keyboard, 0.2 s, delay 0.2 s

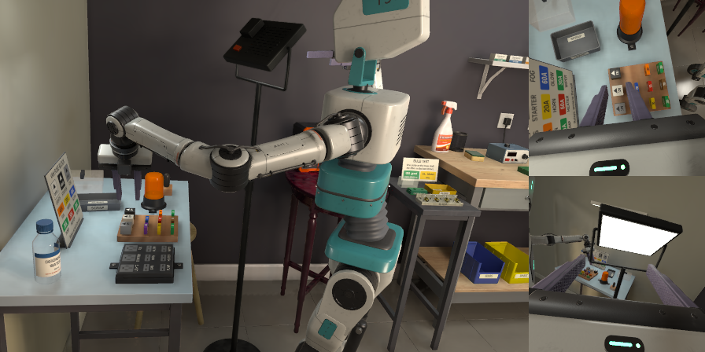R 222 93 1704, -85 7 -52, -52 -8 85, 128. L -332 482 1156, -7 90 43, 98 0 17, 38. Base. Camera 597, 3 32 95, 99 -10 0

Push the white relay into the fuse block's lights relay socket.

L> f29
